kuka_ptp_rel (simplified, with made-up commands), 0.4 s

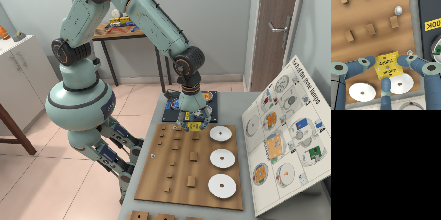R joints 21 38 89 4 46 -69, 500 -197 75, -1 0 -100, 70 71 0, 44, tips 0 -29 146, 27 15 147, -26 15 147. Torso joints 264. Base. Camera 596 -784 617, -25 75 -61, 97 20 -14

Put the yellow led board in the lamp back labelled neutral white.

PTP_REL {A1 -0.45, A2 -1.55, A3 0.21, A4 -0.18, A5 1.31, A6 0.64}
GRIP(28.9)
